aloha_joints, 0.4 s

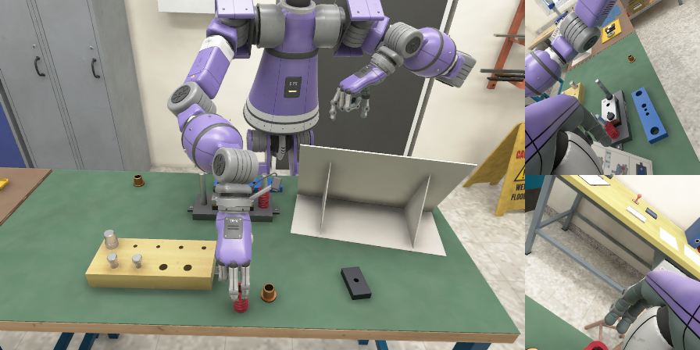R joints 69 27 -51 59 34 -60 36, 657 -237 84, 0 0 -100, 99 -16 0, 53, tips 15 13 125, 24 81 126, 6 80 125, -10 41 66. L joints 66 60 -44 139 96 -76 -12, 280 100 254, 0 0 -100, -9 100 0, 52, tips 15 -1 125, 15 -92 126, 7 -44 75, -10 -41 66. Torso joints 518. Base. Camera 1119 -285 632, -82 15 -55, 16 99 3
[1.145, 1.039, -0.769, 2.434, 1.672, -1.321, -0.212, 0.54, 0.015, -0.001, 0.125, 0.015, -0.092, 0.126, 0.007, -0.044, 0.075, -0.010, -0.041, 0.066, 1.207, 0.478, -0.898, 1.029, 0.586, -1.047, 0.624, 0.55, 0.015, 0.013, 0.125, 0.024, 0.081, 0.126, 0.006, 0.080, 0.125, -0.010, 0.041, 0.066, 0.518, 0.000, 0.000, 0.000]

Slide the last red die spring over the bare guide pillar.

[1.145, 1.039, -0.769, 2.434, 1.672, -1.321, -0.212, 0.54, 0.015, -0.001, 0.125, 0.015, -0.092, 0.126, 0.007, -0.044, 0.075, -0.010, -0.041, 0.066, 1.185, 0.451, -0.901, 0.967, 0.570, -0.987, 0.616, 0.38, 0.015, 0.022, 0.125, 0.023, 0.071, 0.126, 0.006, 0.072, 0.125, -0.010, 0.041, 0.066, 0.518, 0.000, 0.000, 0.000]
